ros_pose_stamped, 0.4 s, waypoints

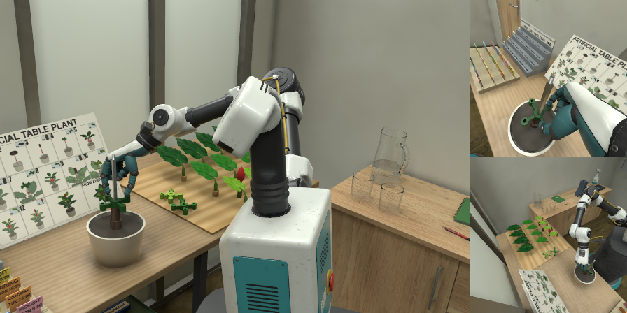R 511 -274 193, -5 36 -93, 99 15 0, 22, tips 15 21 124, 16 73 126, 6 43 74, -10 41 65, -21 39 59. Base. Camera -118 768 823, 27 -88 -40, -95 -31 6
pose: {position: {x: 0.5112, y: -0.2743, z: 0.1927}, orientation: {x: -0.640, y: -0.745, z: -0.122, w: 0.141}}
gripper: {position: 0.0219}
thumb: {thumb_x: 0.0148, thumb_y: 0.0212, thumb_z: 0.1242}
index: {index_x: 0.0155, index_y: 0.0730, index_z: 0.1256}
middle: {middle_x: 0.0062, middle_y: 0.0432, middle_z: 0.0737}
ring: {ring_x: -0.0097, ring_y: 0.0408, ring_z: 0.0648}
little: {little_x: -0.0211, little_y: 0.0391, little_z: 0.0589}
base: {forward: 0.0000, left: 0.0000, turn_left: 0.000}

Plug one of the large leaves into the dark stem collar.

pose: {position: {x: 0.5199, y: -0.3390, z: 0.2337}, orientation: {x: -0.640, y: -0.745, z: -0.121, w: 0.141}}
gripper: {position: 0.0228}
thumb: {thumb_x: 0.0147, thumb_y: 0.0214, thumb_z: 0.1242}
index: {index_x: 0.0159, index_y: 0.0732, index_z: 0.1249}
middle: {middle_x: 0.0067, middle_y: 0.0439, middle_z: 0.0732}
ring: {ring_x: -0.0098, ring_y: 0.0398, ring_z: 0.0658}
little: {little_x: -0.0211, little_y: 0.0391, little_z: 0.0599}
